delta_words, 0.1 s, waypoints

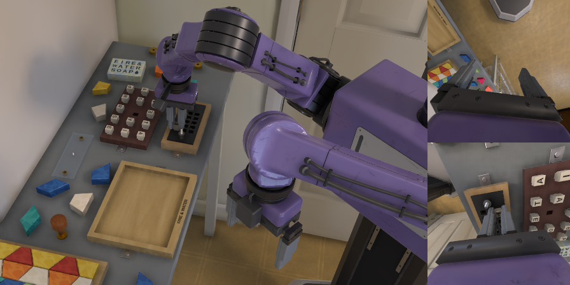R -48 924 976, 0 100 0, -98 0 20, 15. L 105 694 479, 0 100 0, 68 0 -73, 94. Camera 973, 4 71 70, 100 -5 0

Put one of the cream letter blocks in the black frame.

R down 4 tipaway 0 open 10 L up 1 near 1 tipaway 0
